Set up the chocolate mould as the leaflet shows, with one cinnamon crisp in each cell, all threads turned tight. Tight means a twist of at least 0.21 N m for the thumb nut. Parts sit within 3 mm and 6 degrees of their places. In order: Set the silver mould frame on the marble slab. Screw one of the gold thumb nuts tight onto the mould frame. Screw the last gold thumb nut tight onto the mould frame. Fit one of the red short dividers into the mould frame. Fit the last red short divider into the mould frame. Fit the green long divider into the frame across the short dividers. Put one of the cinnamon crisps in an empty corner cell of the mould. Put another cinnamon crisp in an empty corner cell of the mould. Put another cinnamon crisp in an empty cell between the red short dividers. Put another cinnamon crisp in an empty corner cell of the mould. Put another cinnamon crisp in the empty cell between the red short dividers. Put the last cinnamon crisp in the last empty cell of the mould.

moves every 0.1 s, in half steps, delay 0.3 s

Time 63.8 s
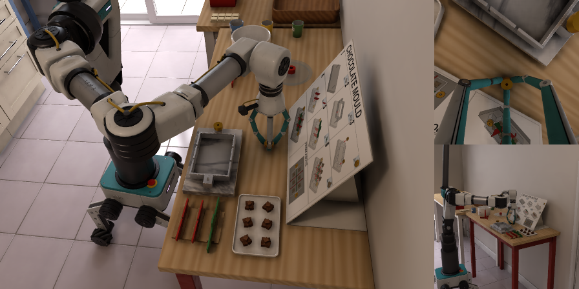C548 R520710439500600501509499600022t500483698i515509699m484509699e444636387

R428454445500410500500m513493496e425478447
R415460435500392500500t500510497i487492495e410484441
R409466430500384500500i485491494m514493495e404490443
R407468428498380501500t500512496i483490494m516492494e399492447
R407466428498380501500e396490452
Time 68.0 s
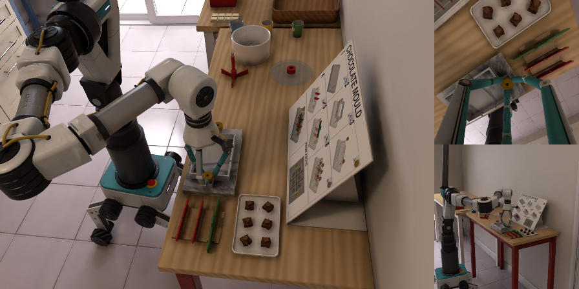C548 R476699403500600500405500468021t500484698i515509699m485509699e393633365

R500498503500630500500
R498498504499636498500e494498499
R498498504500638500500
R498498504500638500500
R498498504500638500500
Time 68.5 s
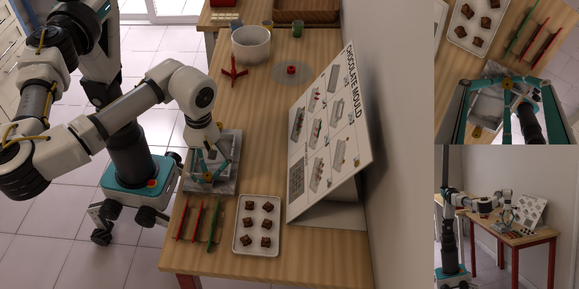C548 R476699403500600500407500536021t500483699i516508699m486510699e393633365

R498498504500638500500
R498498504500638500500t501511496i481492493e494496499
R498498504500640500500
R498498504500640500500
R500496503500638500500
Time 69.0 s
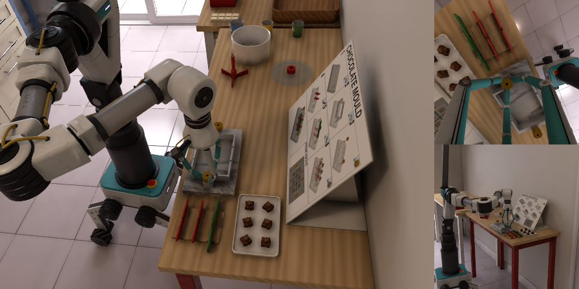C548 R476699403500600500481500598021t500483699i515508699m486509698e393633365

R500496503500638500500
R500496503500638500500e497496500
R500498503500640500500
R498496504500640500500
R498496504500640500500
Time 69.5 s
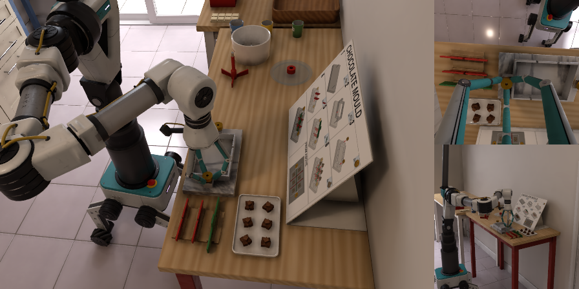C548 R476699403500600500573500568021t500482699i515508698m485508698e393633365

R498496504500638500500
R501496504500638500500
R501496504500638500500e493496498
R500496503499638498500
R500496503499640498500
